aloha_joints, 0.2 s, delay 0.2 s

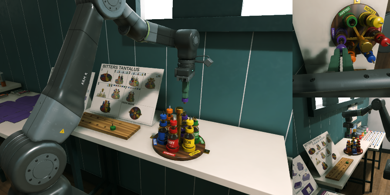R joints 12 41 61 0 78 74, 621 -185 205, 0 0 -100, -100 -7 0, 5. Torso joints 476. Base. Camera -147 -441 494, 81 47 -35, 49 -87 -2
[0.207, 0.712, 1.071, -0.001, 1.354, 1.296, 0.05, 0.476, 0.000, 0.000, 0.000]

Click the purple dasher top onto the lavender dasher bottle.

[0.208, 0.727, 1.098, -0.001, 1.311, 1.295, 0.00, 0.476, 0.000, 0.000, 0.000]
